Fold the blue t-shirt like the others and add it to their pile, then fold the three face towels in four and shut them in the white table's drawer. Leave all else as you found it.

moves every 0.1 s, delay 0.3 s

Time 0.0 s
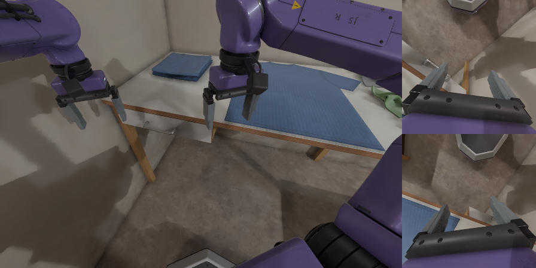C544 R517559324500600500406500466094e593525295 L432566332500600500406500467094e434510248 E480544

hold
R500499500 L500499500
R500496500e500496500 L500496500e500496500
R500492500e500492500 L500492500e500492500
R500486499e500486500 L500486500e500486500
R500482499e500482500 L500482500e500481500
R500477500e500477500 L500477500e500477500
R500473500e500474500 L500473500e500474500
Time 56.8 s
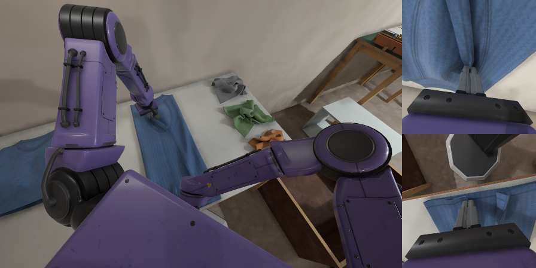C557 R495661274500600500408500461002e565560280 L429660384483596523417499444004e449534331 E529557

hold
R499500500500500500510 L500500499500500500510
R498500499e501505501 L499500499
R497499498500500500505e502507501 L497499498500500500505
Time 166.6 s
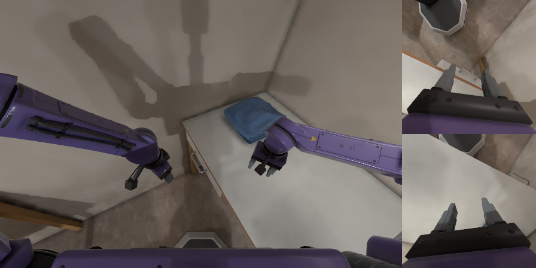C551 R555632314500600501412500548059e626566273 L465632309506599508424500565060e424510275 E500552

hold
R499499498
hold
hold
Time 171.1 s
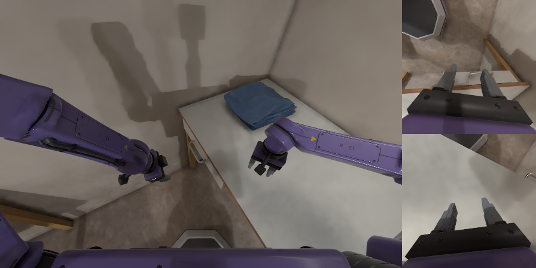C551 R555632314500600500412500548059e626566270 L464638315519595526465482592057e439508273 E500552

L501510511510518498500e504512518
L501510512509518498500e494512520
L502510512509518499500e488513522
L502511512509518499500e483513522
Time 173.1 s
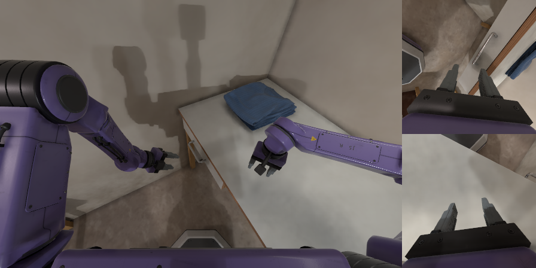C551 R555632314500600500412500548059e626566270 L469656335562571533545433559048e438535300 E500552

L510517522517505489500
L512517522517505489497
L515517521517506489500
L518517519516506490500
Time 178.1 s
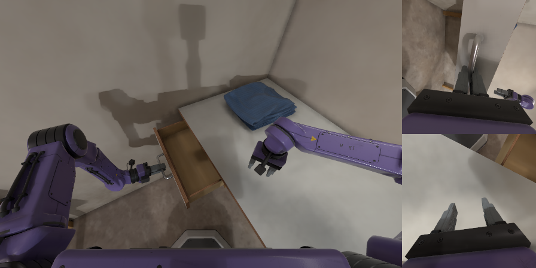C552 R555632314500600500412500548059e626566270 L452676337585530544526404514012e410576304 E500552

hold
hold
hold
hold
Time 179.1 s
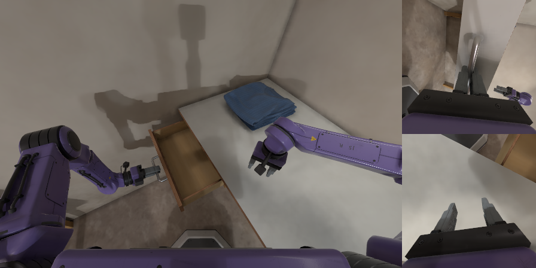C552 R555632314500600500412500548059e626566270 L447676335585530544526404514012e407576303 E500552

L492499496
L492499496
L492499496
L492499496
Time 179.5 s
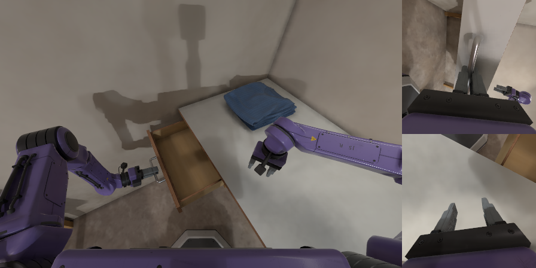C551 R555632314500600500412500548059e626566270 L444676333585530544526405514012e406576302 E500552

L493499496
L493499496
L493499496
L492499496
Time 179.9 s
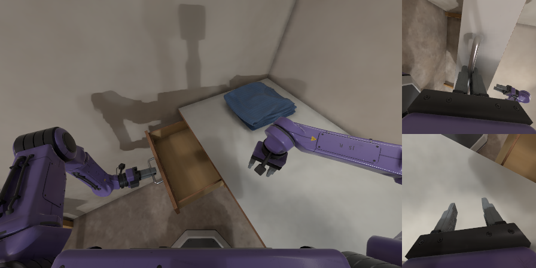C552 R555632314500600500412500548059e626566270 L442676332585530544526405514012e405576301 E500552

L492499496
L492499496
L492499496
L492499496
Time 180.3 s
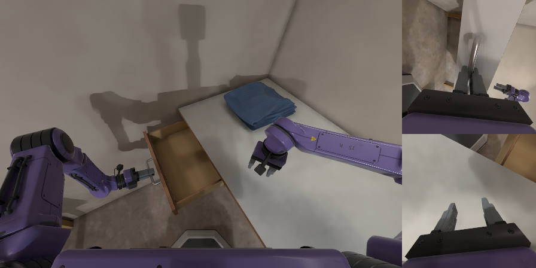C552 R555632314500600500412500548059e626566270 L440676331585530544526405514012e404576301 E500552

L492499496
L493499496
L493499496
L493499496
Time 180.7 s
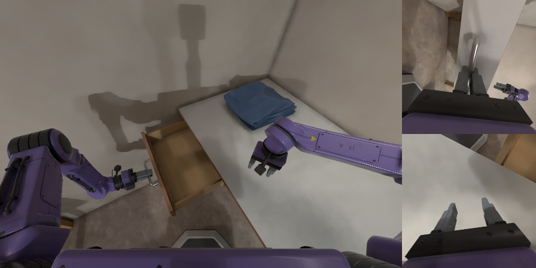C552 R555632314500600500412500548059e626566270 L438676330585530544526405514012e402577300 E500552

L492499496
L492499496
L492499496
L492499496
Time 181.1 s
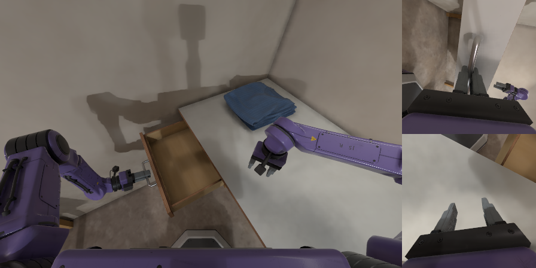C552 R555632314500600500412500548059e626566270 L436676329585530544526405514012e401577299 E500552

L492499496
L492499496
L492499496
L492499496
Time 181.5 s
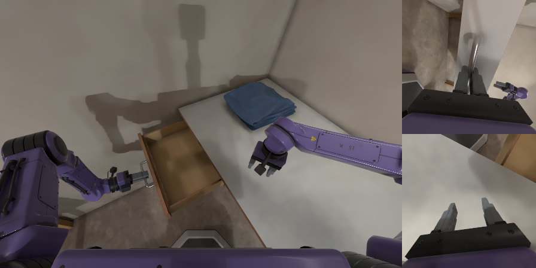C551 R555632314500600500412500548059e626566270 L433676327585530544526405514012e400577299 E500552

L492499496
L493499496
L493499496
L493499496
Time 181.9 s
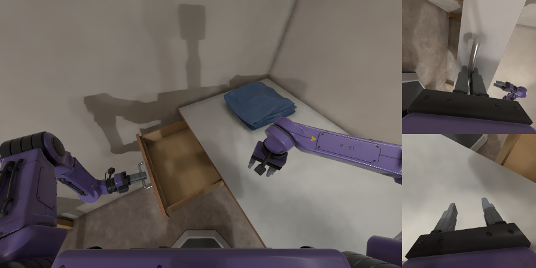C551 R555632314500600500412500548059e626566270 L431676326585530544526405514012e399577298 E500552

L492499496
L493499496
L494499497
hold
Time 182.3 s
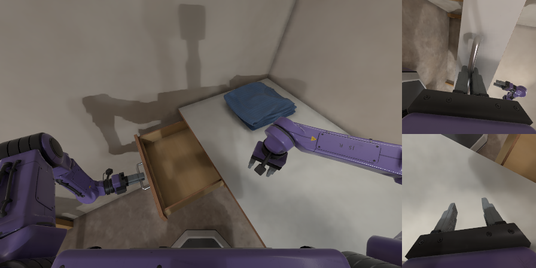C552 R555632314500600500412500548059e626566270 L429676325585530544526405514012e398577297 E500552

hold
hold
R499499499 L499500499500500500500
hold
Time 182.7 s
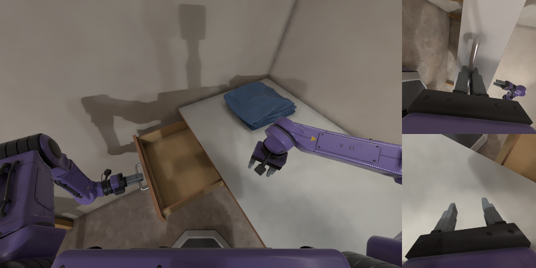C552 R555632314500600500412500548059e626566270 L428676324585530544526405514012e397577297 E500552

hold
hold
L500500500
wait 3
L500500500500500500528
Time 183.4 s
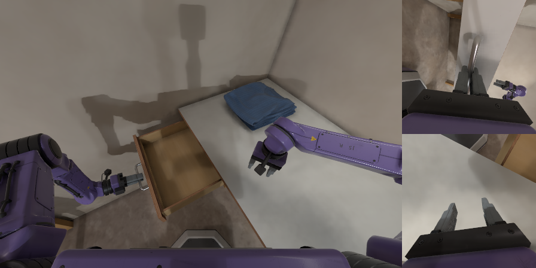C551 R555632314500600500412500548059e626566270 L428676325585530544526405514012e397577297 E500552

L499500499
L498499499
L497499499
hold
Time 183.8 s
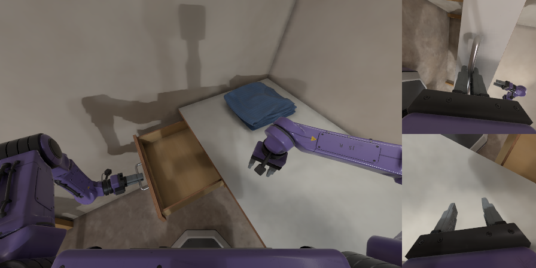C551 R555632314500600500412500548059e626566270 L428676325585530544526405514027e397577297 E500552

hold
hold
L492497493501499500503
L483493487500499500506
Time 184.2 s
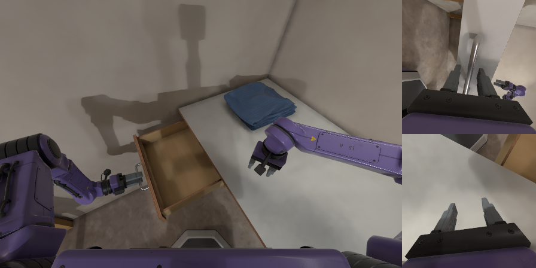C551 R555632314500600500412500548059e626566270 L427676325585530544526404514040e397577297 E500552

L476486482
L476479483498499501500
L483471488494498503500
L492464494489496504500
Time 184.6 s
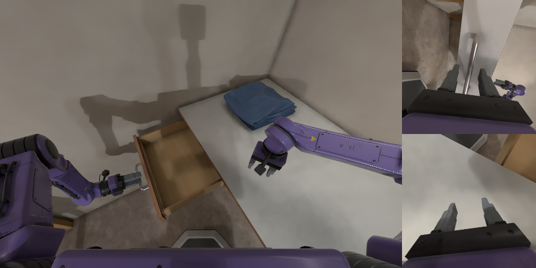C551 R555632314500600500412500548059e626566270 L425675323585530545526404514046e395576296 E500552

L499456499485495505500
L502450501484495505504
L503444502484495506500e545432507
L504440503484495506500e553434503
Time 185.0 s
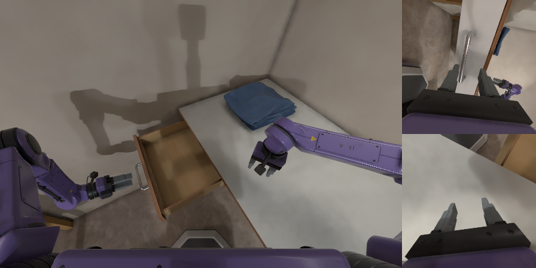C551 R555632314500600500412500548059e626566270 L419667318583534545528406520046e394566294 E500552

L505444503486496505500e552442498
L506453503489497503500e544455494
L504471502
L502486501497499500500
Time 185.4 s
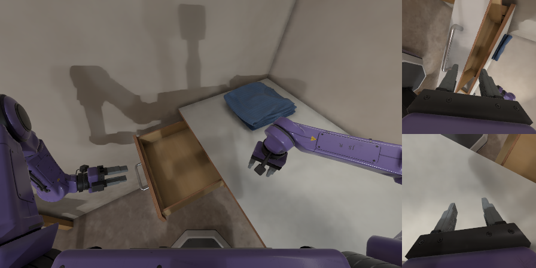C551 R555632314500600500412500548059e626566270 L419649319577548542533414538050e407545297 E500552

hold
L500499500500500500500
hold
hold
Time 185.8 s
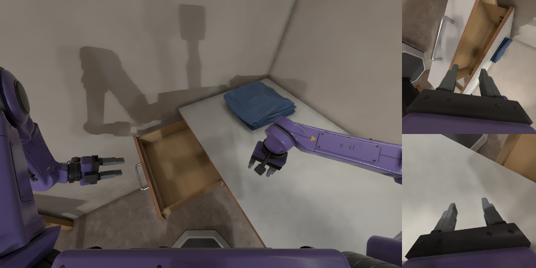C551 R555632314500600500412500548059e626566270 L420637319574554540534419548050e417533295 E500552

L501500501
L501502502
L501504506499498501500e500499500
L502506510498497503500e499497498
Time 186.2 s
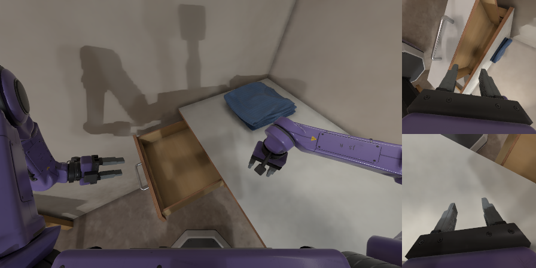C551 R555632314500600500412500548059e626566270 L421637319574554540534419548050e418532295 E500552

L504508515497495504500e499495497
L506510519496493505500e499495496
L506512524495490506500e500494495
L506513529494487506500e500493495
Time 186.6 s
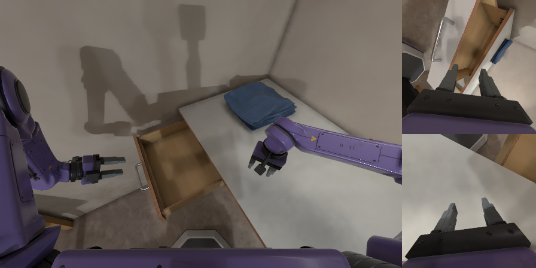C551 R555632314500600500412500548059e626566270 L421638321573555540534420549050e418532295 E500552

L506513533492483507500e500492493
L506511536491480507500e499490492
L507509538489476506500e499489491
L507506538488472505500e499488491
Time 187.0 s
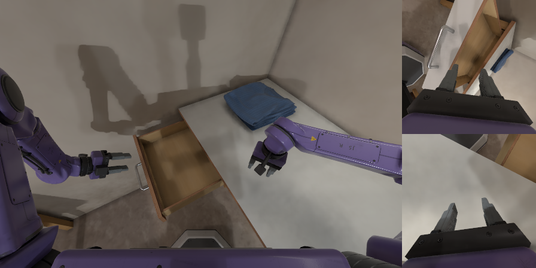C551 R555632314500600500412500548059e626566270 L423642328565562544534424556050e418531294 E500552

L507503536486469504500e500488490
L508499532485466503500e500487489
L510496526484464502500e500487488
L512492519482463500500e500487488
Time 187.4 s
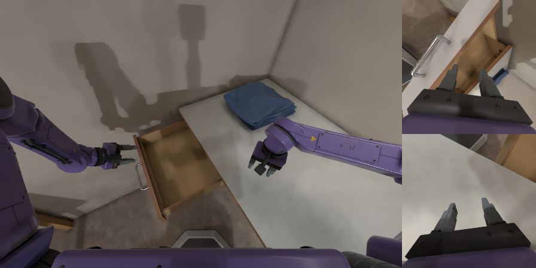C551 R555632314500600500412500548059e626566270 L425646341549571550522434572050e417528291 E500552

L515489510481463499500e500487488
L518486502480463498500e500487487
L522483494480464497500
L525480486479466497500
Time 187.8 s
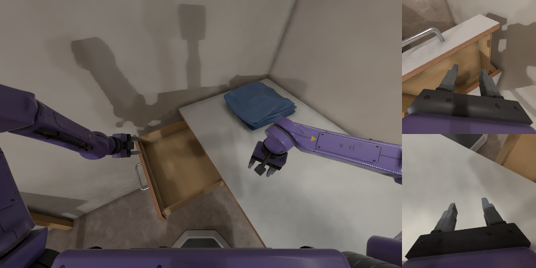C551 R555632314500600500412500548059e626566270 L428645350527581552491448585050e417524287 E500552

L527478480479468497500e498490487
L528476475479472498500e497491488
L528475472480475499500e496492489
L527475471481479499500e497493490
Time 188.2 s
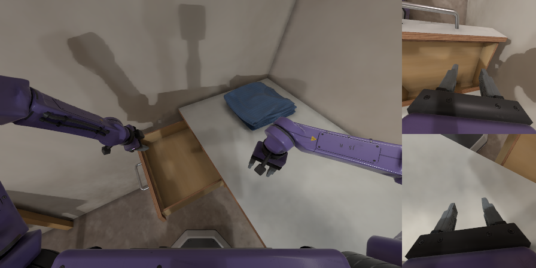C551 R555632314500600500412500548059e626566270 L435640350510591540454469583050e417519283 E500552

L525475471483482500500e497494491
L522477473485485500500e498495492
L518479475487488501500e498496493
L514483479489491501500e498497495
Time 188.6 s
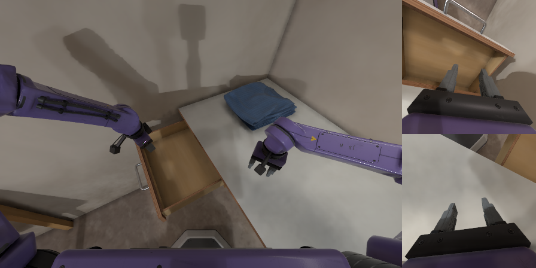C551 R555632314500600500412500548059e626566270 L444631341503598520429488570050e417516279 E500552

L510487484492494500500
L506492490495497500500
L503496495497498500500
hold
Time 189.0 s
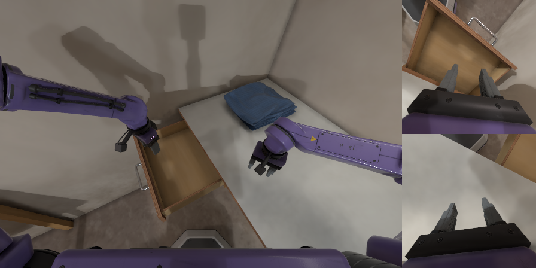C551 R555632314500600500412500548059e626566270 L451624333500600505419497559050e416514276 E500552

hold
hold
hold
R500493501
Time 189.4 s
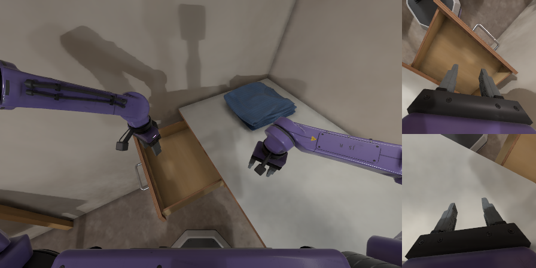C551 R555632314500600500412500548059e626566270 L453622330500600500417500556050e417514276 E500552

R500487502500500500495
R499481503
R499480502500500500497
R499480503
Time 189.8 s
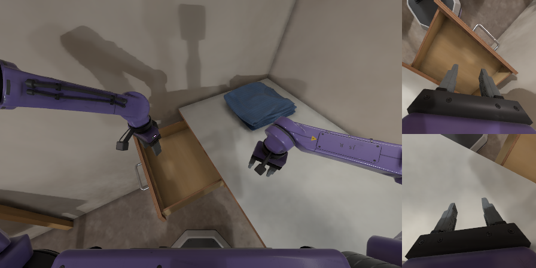C551 R555631314500600500412500548056e626566270 L453622330500600500417500556050e417514276 E500552

R499481503500499500500
R500486502
hold
hold
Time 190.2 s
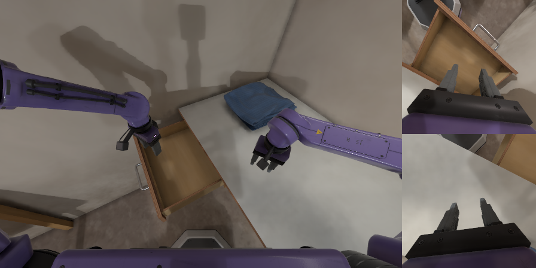C551 R555625315500600500412500548051e626564270 L453622330500600500417500556050e417514276 E500552

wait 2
B500500499
B500500495
B500500488
L500500500 B500500480
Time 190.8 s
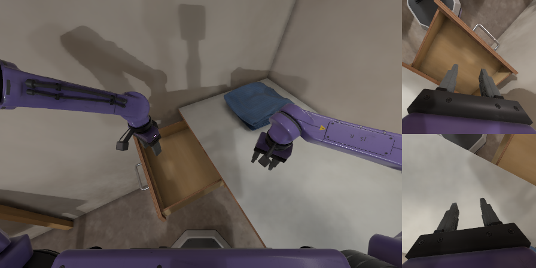C551 R555622315500600500412500548051e626563270 L453622330500600500417500556050e417514276 E500552

B500500474
L501500500 B500500468
B500500462
R500500499 B500500456
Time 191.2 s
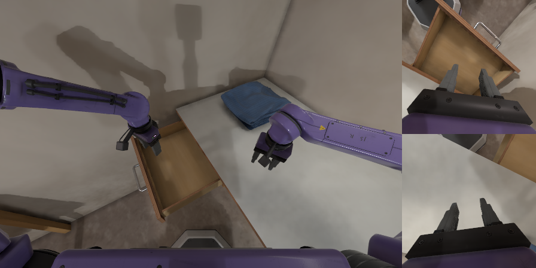C551 R555622315500600500412500548051e626563270 L453622330500600500417500556050e417514276 E500552

R501500499 B500500450
L501500500500501500500 B501500445
B501500440
B501500434
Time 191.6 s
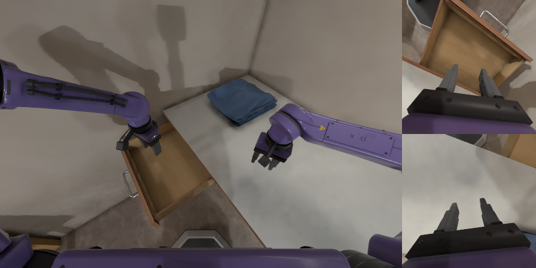C551 R555622315500600500412500548051e626563270 L453622330500600500417500556050e417514276 E500552

R500500500500501500500 B500500429
B500500426
B501500423
B501500419
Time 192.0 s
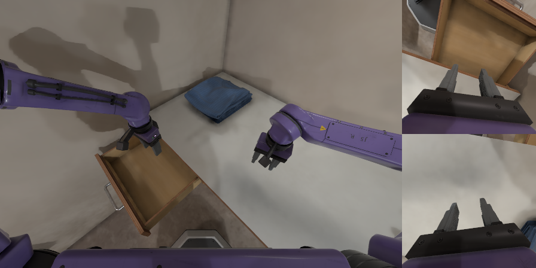C552 R555622315500600500412500548051e626563270 L453622330500600500418500557050e417514276 E500552

R500500500 B501500415
B501500413
L501499500 B501500412
B501500409
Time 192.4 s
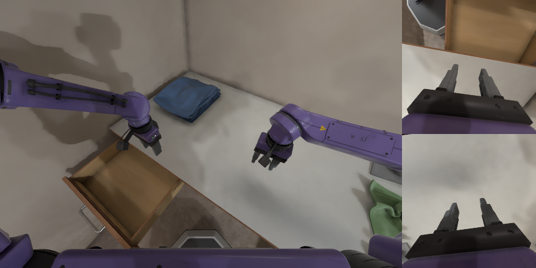C551 R555622315500600500412500548051e626563270 L453622330500600500418500557050e417514276 E500552

B500500408
B501500408
L500500499 B501500408
B501501408
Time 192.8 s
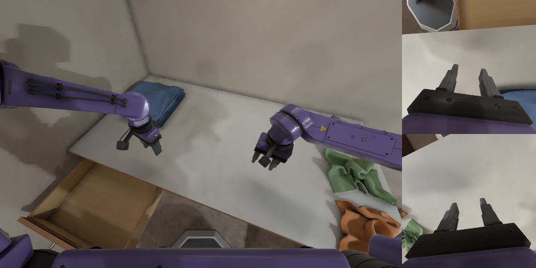C551 R555622315500600500412500548051e626563270 L453622330500600500418500557050e417514276 E500552

B500501408
B501501410
B501501412
B501501414
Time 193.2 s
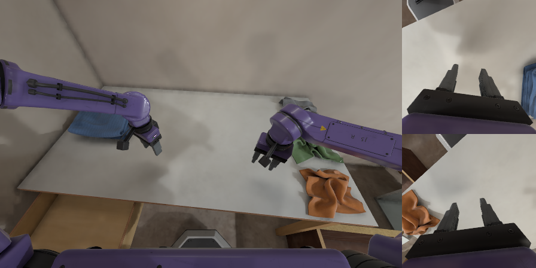C552 R555622315500600500412500548051e626563269 L453622330500600500418500557050e417514276 E500552

B501501417
B501501421
B501501424
B501501428
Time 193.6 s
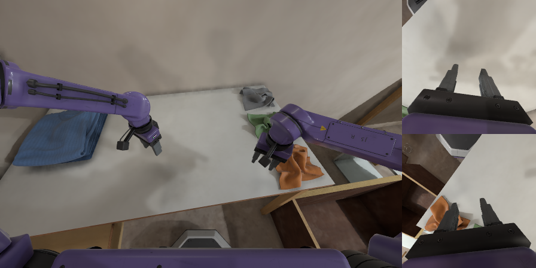C551 R555622315500600500412500548051e626563269 L453622330500600500418500557050e417514276 E500552

B501501432
B501501437
B501501442
B501501448
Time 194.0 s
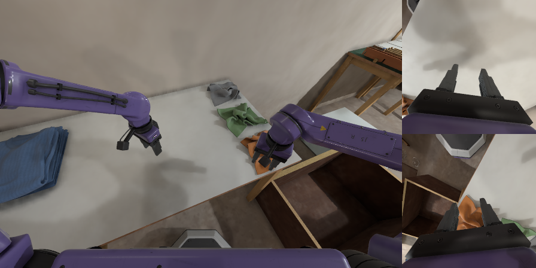C551 R555622315500600500412500548051e626563270 L453622330500600500418500557050e417514276 E500552

R499500500 L499500500 B500501453
B500501459
B501501466
L499500499 B501501472
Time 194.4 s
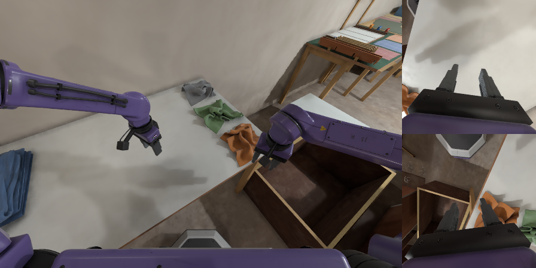C551 R555622315500600500412500548051e626563270 L453622330500600500418500557050e417514276 E500552

R499500501 B501501478
L499500500 B501501484
R499499500500499500500 L499499499500499500500 B501501492
hold
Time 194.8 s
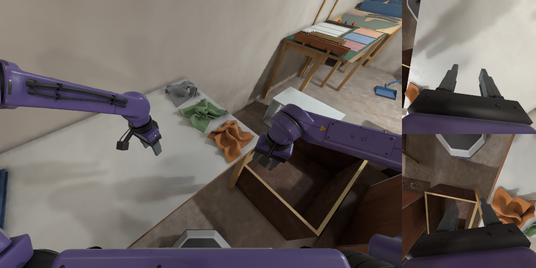C551 R555622315500600500412500548051e626563270 L453622330500600500418500557050e416514276 E500552

hold
hold
R500500500
hold
